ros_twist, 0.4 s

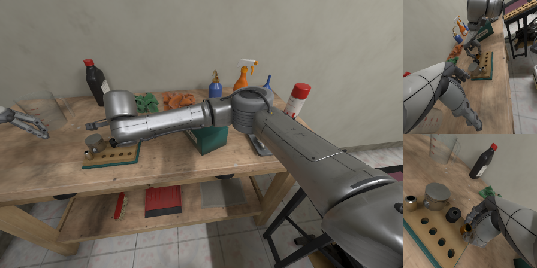R 626 206 206, 0 3 -100, 95 31 1, 17, tips 16 32 134, 26 66 135, 6 65 135, -12 47 60. L 539 474 303, 1 0 -100, -58 82 -1, 104, tips 9 10 133, 25 -112 135, 6 -113 135, -11 -113 131. Base. Head -8 42. Camera 138 -8 643, 73 -10 -67, -14 -99 0

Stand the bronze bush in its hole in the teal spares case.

right_twist: {linear: {x: 0.000, y: 0.001, z: -0.010}, angular: {x: 0.00, y: 0.00, z: 0.00}}
right_gripper: {position: 0.015}
right_thumb: {thumb_x: 0.005, thumb_y: -0.047, thumb_z: 0.014}
right_index: {index_x: 0.007, index_y: 0.031, index_z: 0.010}
right_middle: {middle_x: 0.000, middle_y: 0.012, middle_z: 0.005}
right_ring: {ring_x: 0.000, ring_y: 0.000, ring_z: 0.000}
left_twist: {linear: {x: 0.000, y: 0.000, z: 0.000}, angular: {x: 0.00, y: 0.00, z: 0.00}}
left_gripper: {position: 0.104}
left_thumb: {thumb_x: 0.000, thumb_y: 0.000, thumb_z: 0.000}
left_index: {index_x: 0.000, index_y: 0.000, index_z: 0.000}
left_middle: {middle_x: 0.000, middle_y: 0.000, middle_z: 0.000}
left_ring: {ring_x: 0.000, ring_y: 0.000, ring_z: 0.000}
cmd_vel: {linear: {x: 0.000, y: 0.000}, angular: {z: 0.000}}
head: {pan: 0.00, tilt: 0.00}
